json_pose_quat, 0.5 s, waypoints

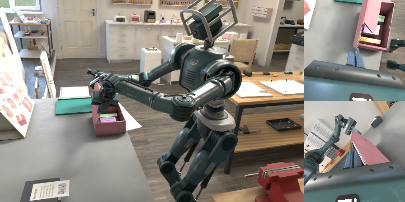R 553 -152 181, 1 100 0, 83 -1 -55, 2. L 584 97 161, 18 -53 -83, -98 -2 -21, 2. Base. Camera 677 1204 688, -27 -88 -39, -96 27 5
{"right": {"position": [0.553, -0.152, 0.181], "rotation": [0.623, -0.624, -0.331, -0.336], "gripper": 0.002}, "left": {"position": [0.584, 0.097, 0.161], "rotation": [0.122, 0.662, -0.690, 0.267], "gripper": 0.002}, "base": [0.000, 0.000, 0.000]}

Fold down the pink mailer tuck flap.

{"right": {"position": [0.540, -0.153, 0.198], "rotation": [0.689, -0.692, -0.146, -0.156], "gripper": 0.000}, "left": {"position": [0.584, 0.096, 0.162], "rotation": [0.126, 0.659, -0.691, 0.269], "gripper": 0.000}}
